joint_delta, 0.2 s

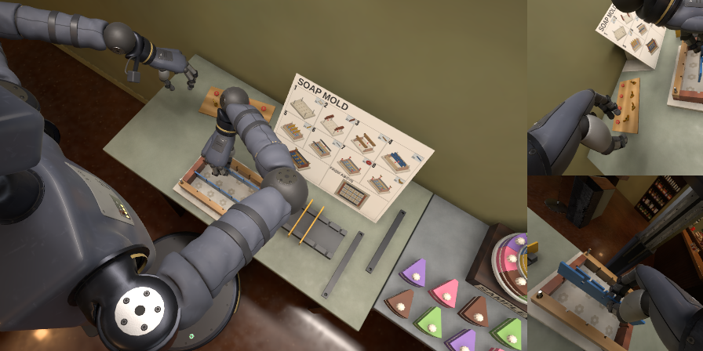R joints 72 -2 -103 69 -73 96 53, 386 35 126, 0 -1 -100, -95 -32 1, 0, tips 15 38 124, 24 53 125, 6 52 125, -10 42 56, -22 42 51. L joints 41 82 -62 123 62 -40 17, 441 301 202, 0 0 -100, -87 50 0, 37, tips 15 -21 125, 23 -72 126, 6 -73 125, -10 -40 66, -21 -39 60. Torso joints 880. Base. Camera 200 -334 1054, 25 28 -93, 75 -66 1

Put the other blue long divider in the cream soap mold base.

R453495545471465499539501t501509497i499496499m500494497r500500500l501499501 L499499499500498501501499t500500500i500500500m500500500l499500499 T501 B500500500
